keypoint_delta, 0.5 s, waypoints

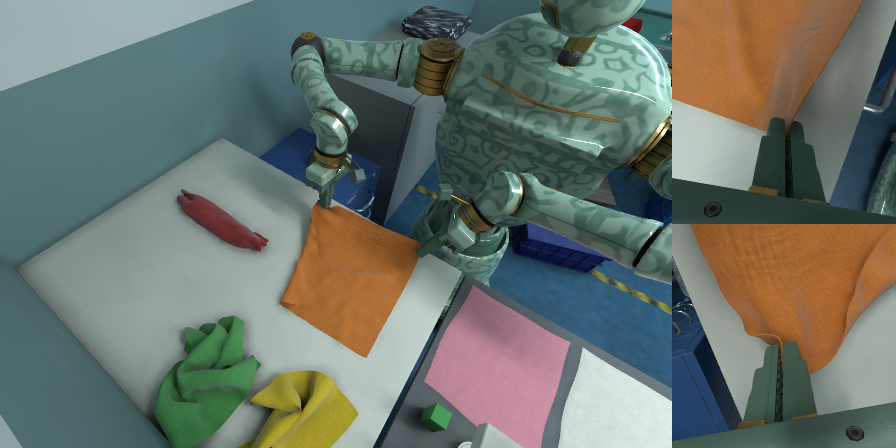R -4 561 495, -7 99 -11, -58 -13 -81, 2. L 214 562 362, -55 83 -5, 41 33 85, 2. Base. Camera 1405, 3 79 61, 100 -4 0

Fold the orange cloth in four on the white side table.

R456421516556486449548483444 L472407466524511522517513514 B500500500
